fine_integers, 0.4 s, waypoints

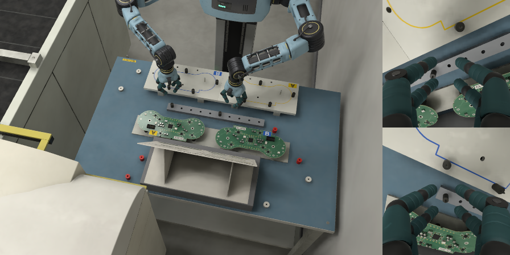R 466 -215 103, -1 0 -100, -43 90 0, 24, tips 19 -20 131, 19 20 131, -19 20 131, -19 -20 131. L 469 77 102, -1 0 -100, 42 91 0, 25, tips 18 20 131, 19 -21 131, -19 -20 131, -19 20 131. Base. Camera 1445 155 1526, -49 -14 -86, -23 97 -3
46587,-21508,10291,6935,-30583,-59,2437,1883,-2013,13087,1857,2044,13082,-1857,2034,13082,-1857,-2037,13083,46879,7687,10216,-6701,-30572,-33,2482,1817,2025,13134,1857,-2077,13141,-1857,-2002,13086,-1857,1991,13072,0,0,0

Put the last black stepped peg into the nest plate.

51710,-19272,6291,6840,-30652,20,2454,1884,-2017,13084,1857,2106,13078,-1857,1999,13080,-1857,-2001,13080,51407,1563,6216,-6721,-30728,105,2374,1820,2018,13137,1857,-2075,13157,-1857,-1989,13073,-1857,1973,13060,53,0,2
